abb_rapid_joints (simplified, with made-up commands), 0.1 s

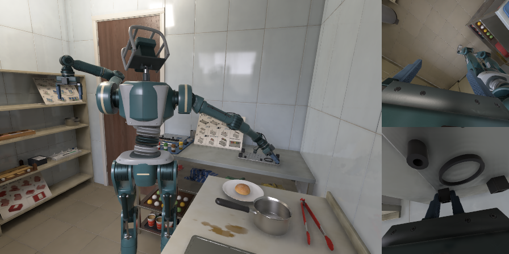R joints -14 67 0 41 33 -57 -83, 124 -865 31, -35 -62 -70, 87 -49 0, 25. L joints 110 0 58 122 55 104 48, 154 470 426, 0 0 -100, 0 -100 0, 110. Torso joints 480. Base. Camera -1039 -165 519, 97 -8 -22, -8 -100 3
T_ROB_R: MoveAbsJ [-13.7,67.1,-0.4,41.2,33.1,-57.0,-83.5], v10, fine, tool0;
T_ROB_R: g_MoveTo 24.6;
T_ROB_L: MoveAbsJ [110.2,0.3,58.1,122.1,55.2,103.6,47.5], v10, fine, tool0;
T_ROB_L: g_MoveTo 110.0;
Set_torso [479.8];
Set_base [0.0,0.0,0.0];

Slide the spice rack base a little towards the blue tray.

T_ROB_R: MoveAbsJ [-20.2,67.8,2.9,47.4,35.3,-63.0,-76.7], v300, fine, tool0;
T_ROB_R: g_MoveTo 0.0;
T_ROB_L: MoveAbsJ [110.2,0.6,58.4,121.9,55.4,103.5,47.6], v20, fine, tool0;
Set_base [0.0,0.1,0.0];
